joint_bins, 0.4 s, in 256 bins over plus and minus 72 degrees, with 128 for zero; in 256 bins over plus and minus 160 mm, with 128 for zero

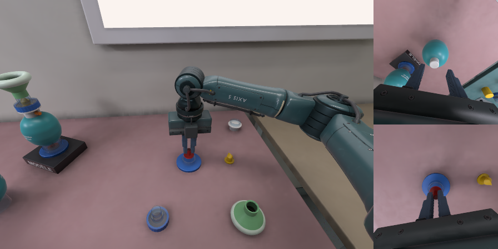R joints 81 36 -76 98 -96 99 -108, 471 -145 62, 0 1 -100, -19 -98 -1, 11. L joints 116 69 -99 104 94 -93 42, 463 364 186, 23 4 -97, -13 99 1, 50. Torso joints 308. Base. Camera 113 -26 431, 77 -24 -59, -30 -95 0

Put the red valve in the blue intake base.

127 128 127 128 127 126 128 19 128 128 128 128 128 128 128 115 128 128 128 128
